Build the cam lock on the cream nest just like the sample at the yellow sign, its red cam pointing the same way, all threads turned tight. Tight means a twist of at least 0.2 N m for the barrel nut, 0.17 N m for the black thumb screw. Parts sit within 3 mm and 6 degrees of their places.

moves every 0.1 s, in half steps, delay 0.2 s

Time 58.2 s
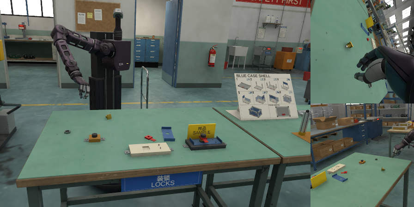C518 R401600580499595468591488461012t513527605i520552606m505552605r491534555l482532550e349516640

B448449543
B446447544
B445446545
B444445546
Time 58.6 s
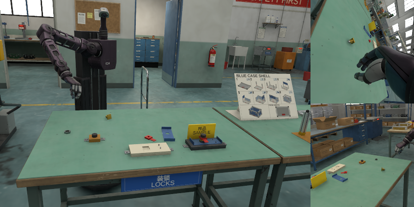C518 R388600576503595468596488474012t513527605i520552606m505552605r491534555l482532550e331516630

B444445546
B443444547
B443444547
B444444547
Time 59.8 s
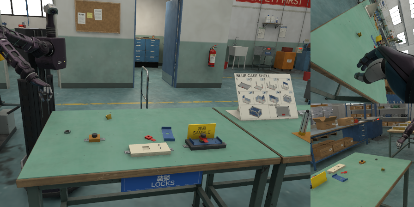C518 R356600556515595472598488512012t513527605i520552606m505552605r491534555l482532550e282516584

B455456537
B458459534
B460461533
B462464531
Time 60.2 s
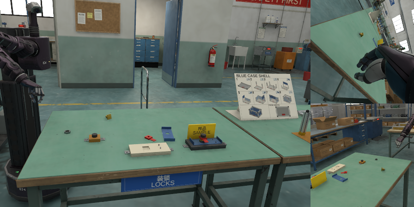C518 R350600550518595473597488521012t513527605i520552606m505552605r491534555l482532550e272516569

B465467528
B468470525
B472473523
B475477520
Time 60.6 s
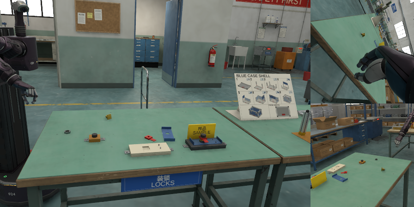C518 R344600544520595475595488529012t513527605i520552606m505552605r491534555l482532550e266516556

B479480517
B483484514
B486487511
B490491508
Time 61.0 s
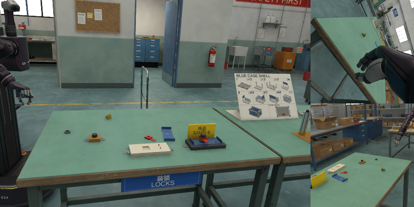C518 R342600540521595476593488534012t513527605i520552606m505552605r491534555l482532550e263516548

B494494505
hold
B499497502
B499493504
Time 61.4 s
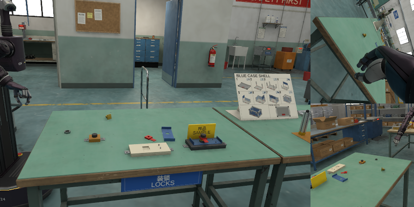C518 R341600538522595476593488535012t513527605i520552606m505552605r491534555l482532550e262516545

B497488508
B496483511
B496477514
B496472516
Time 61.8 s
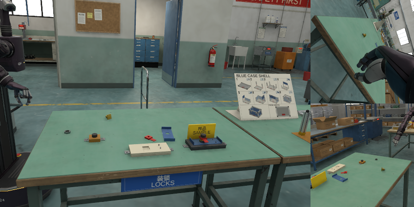C518 R343600535522595477592488538012t513527605i520552606m505552605r491534555l482532550e263516541

B495468519
B493464522
B493459525
B492455527
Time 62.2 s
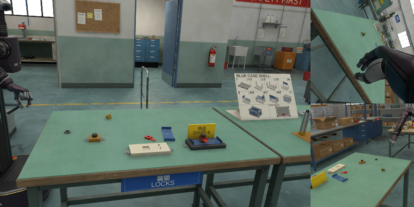C518 R348600528523595478590488542012t513527605i520552606m505552605r491534555l482532550e268516529

B492451529
B491448531
B491445534
B491443535
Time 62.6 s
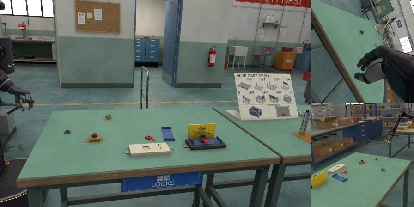C518 R357600515525595480586488550012t513527605i520552606m505552605r491534555l482532550e276516511

B491440536
B491438537
B490436539
B490435539
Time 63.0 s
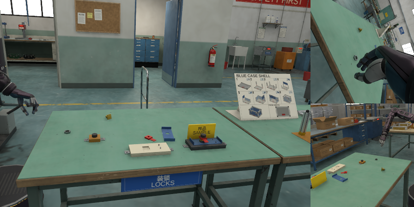C518 R367600504527595482581488558012t513527605i520552606m505552605r491534555l482532550e289516490

B489434539
B490434540
B490433541
B490434540
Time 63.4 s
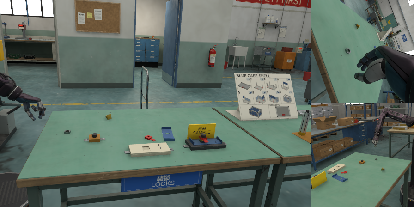C518 R382600491529595485574488567012t513527605i520552606m505552605r491534555l482532550e305516469

B489435539
B490436539
B490437538
B491439536
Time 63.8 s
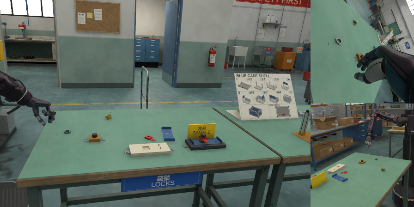C518 R397600480530595489566488574012t513527605i520552606m505552605r491534555l482532550e324516449

B491441535
B491445533
B491448531
B492451530
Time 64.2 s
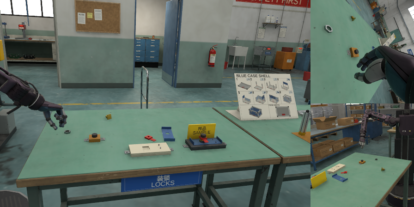C518 R413600471531595492558488581012t513527605i520552606m505552605r491534555l482532550e342516434

B493455528
B493459525
B493463522
B494467520
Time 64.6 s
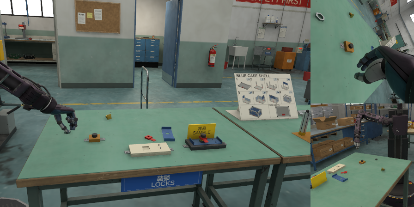C518 R425600466532595494551488585012t513527605i520552606m505552605r491534555l482532550e358516423

B495472517
B496477514
B497482511
B498486508
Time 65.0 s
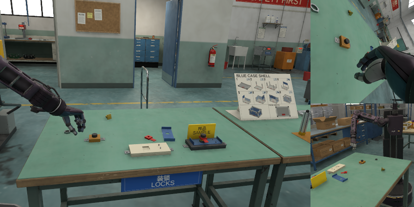C518 R433600463532595496547488587012t513527605i520552606m505552605r491534555l482532550e368516416

B498492505
hold
B497497503
B493494506
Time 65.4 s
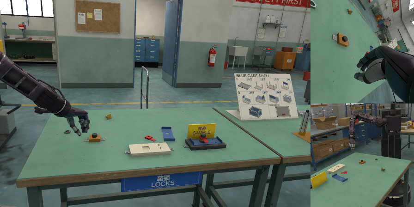C518 R436600462532595497545488588012t513527605i520552606m505552605r491534555l482532550e372516414

B487489510
B481485514
B476481518
B471477522
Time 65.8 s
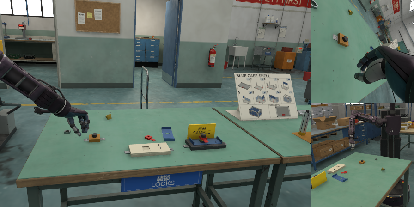C518 R436600460532595497543488589012t513527605i520552606m505552605r491534555l482532550e373516411

B467473526
B463469529
B459465532
B455463535
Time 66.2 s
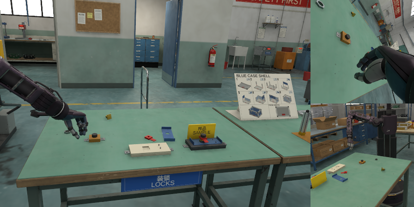C518 R436600454532595500537488592012t513527605i520552606m505552605r491534555l482532550e377516400

B452460538
B449457540
B446454542
B444453544
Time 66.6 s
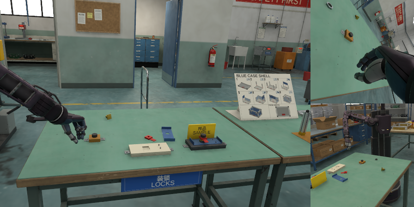C518 R437600444532595503527488596012t513527605i520552606m505552605r491534555l482532550e384516385

B443452545
B442450546
B441449547
B441449547
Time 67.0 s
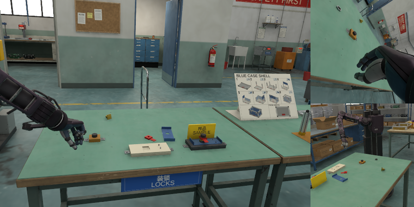C518 R440600432531595508513488598012t513527605i520552606m505552605r491534555l482532550e395516367

B440450547
B442451545
B443452545
B445452544
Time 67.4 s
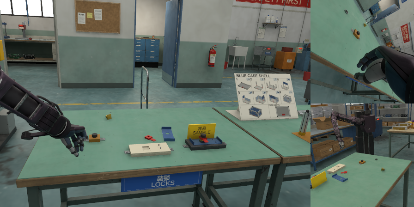C518 R444600422530595511501488599012t513527605i520552606m505552605r491534555l482532550e408516351

B447455542
B449457539
B452460537
B455462535
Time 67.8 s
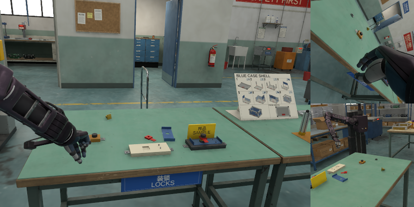C518 R450600412529595515489488599012t513527605i520552606m505552605r491534555l482532550e422516338

B459466532
B463470529
B468473526
B472477522
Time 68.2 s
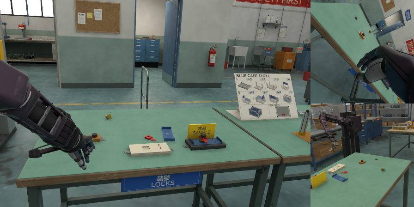C518 R454600405527595517480488597012t513527605i520552606m505552605r491534555l482532550e434516328

B477482518
B482486514
B488490509
B493494505
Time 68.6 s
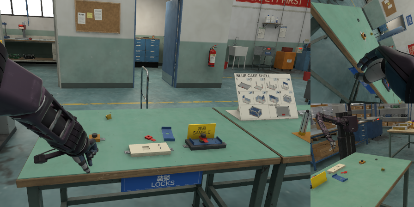C518 R457600402526595519475488596012t513527605i520552606m505552605r491534555l482532550e441516324

B498497503
B500495503
B502490506
B502483511
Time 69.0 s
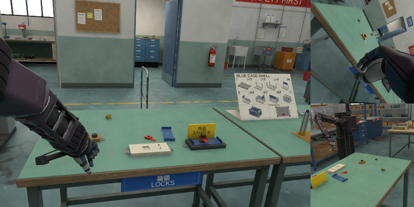C518 R458600402526595519473488596012t513527605i520552606m505552605r491534555l482532550e443516323

B503476515
B504469518
B505464521
B506459525
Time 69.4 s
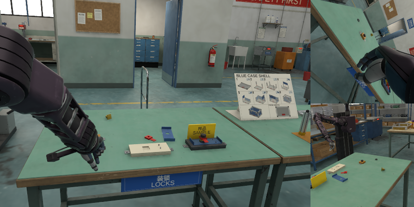C518 R464600407525595520470488595012t513527605i520552606m505552605r491534555l482532550e453516329

B507454528
B508450531
B508446533
B508443535
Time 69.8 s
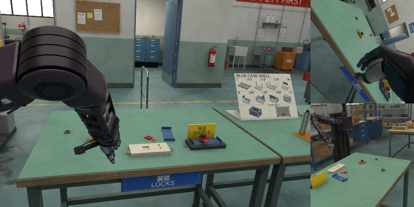C518 R475600419524595522463488592012t513527605i520552606m505552605r491534555l482532550e470516340

B509441536
B510439537
B510437538
B510436539
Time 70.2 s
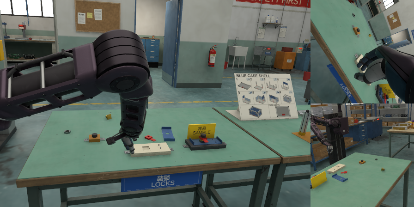C518 R491600439521595525452488587012t513527605i520552606m505552605r491534555l482532550e491516357

B510436539
B510436539
B510438538
B509440537
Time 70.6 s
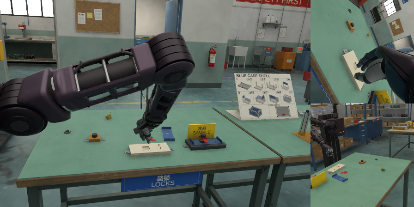C518 R503600460518595527443488581012t513527605i520552606m505552605r491534555l482532550e513516378

B509443535
B508446533
B508450530
B507455528
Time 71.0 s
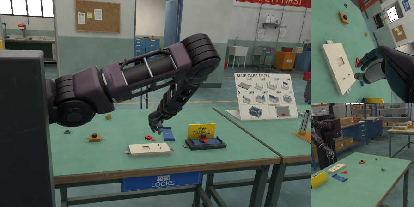C518 R512600479515595528435488575012t513527605i520552606m505552605r491534555l482532550e530516399

B506459525
B505464522
B504469518
B503476515
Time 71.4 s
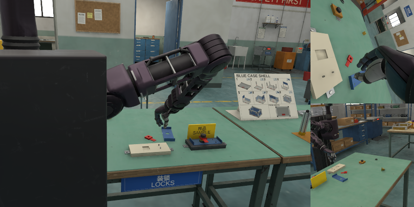C518 R516600492513595529431488571012t513527605i520552606m505552605r491534555l482532550e541516416

B502482511
B501488507
hold
hold
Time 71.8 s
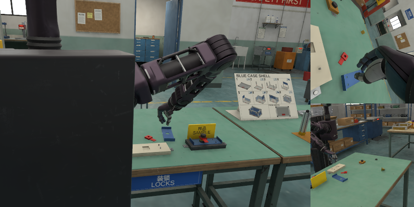C518 R519600498512595530428488569012t513527605i520552606m505552605r491534555l482532550e546516424

hold
hold
hold
hold
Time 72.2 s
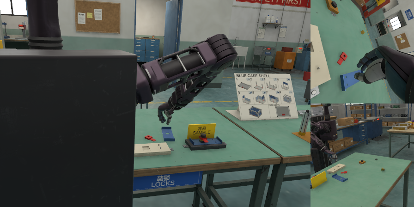C518 R519600498512595530428488569012t513527605i520552606m505552605r491534555l482532550e546516424

hold
hold
R480506486487474501500
R463514471473448502500
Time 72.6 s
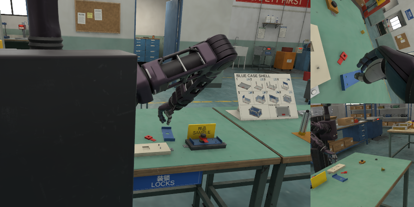C518 R519600498512595530428488569012t513527605i520552606m505552605r491534555l482532550e546516424

R450520460463428509500
R447520460460426515500
R450520460458426523500
R454520463458430528500
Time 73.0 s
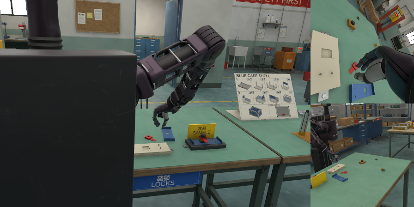C518 R510603492499599512407495536012t513527605i520552606m505552605r491534555l482532550e538511437

R460522466463440532500
R466524471468450532500
R471528476474460530500
R481540481482472520500
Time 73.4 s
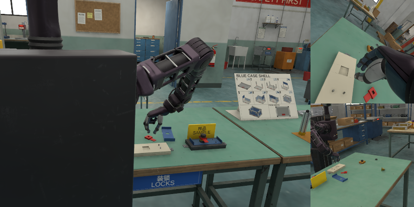C518 R502607484481597483402480498012t513527605i520552606m505552605r491534555l482532550e536525447

R490550487491484512500
R494538494497494507500
hold
R497502499
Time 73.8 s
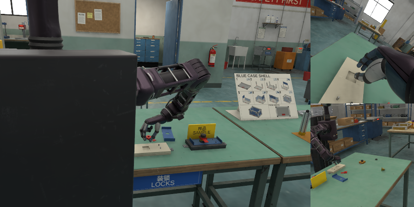C518 R500616481474592471406470487012t513527605i520552606m505552605r491534555l482532550e535538451

hold
hold
hold
R497462499t500489500i500511500m500511500e505478492
R496426498t500487500i500513500m500513500e511452479
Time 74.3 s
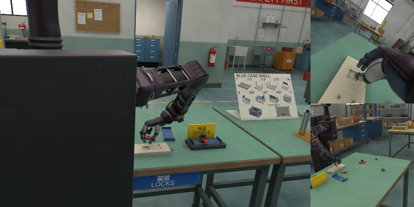C518 R500616481474592471406469488013t513527605i520552606m505552605r491534555l482532550e535539452

R496398498e507430477
R499400494
R499432498
R499470498
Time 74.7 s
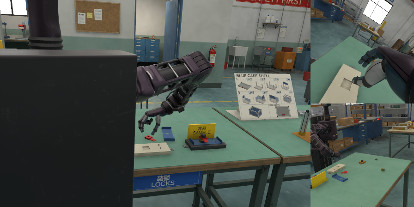C518 R499600481474592472406470488037t513515605i520564606m505565605r491534555l482532550e536527448

hold
hold
hold
hold
